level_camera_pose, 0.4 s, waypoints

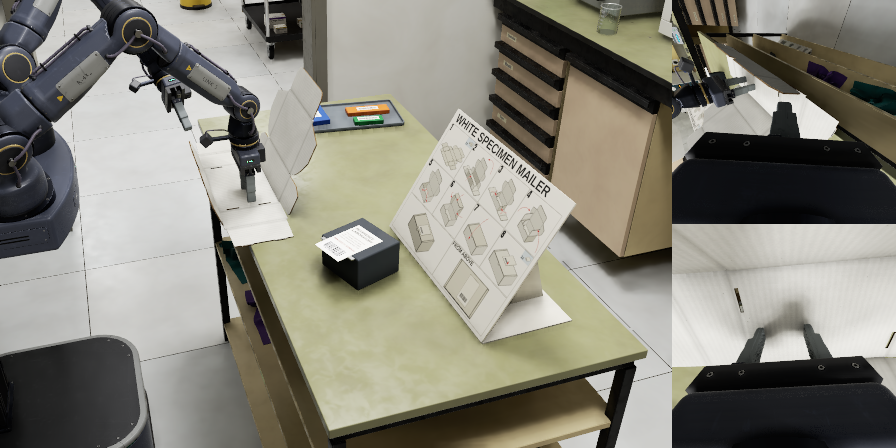R -214 905 1591, 0 100 0, -32 0 95, 55. L -391 837 1815, 42 65 -64, -22 75 62, 0. Base. Camera 1740, 0 53 85, 100 0 0
R446726648500600500468500595055 L402709704542565436478575562000 B500500500

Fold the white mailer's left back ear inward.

R446729647500600500467500594056 L425715714547556432481582554000
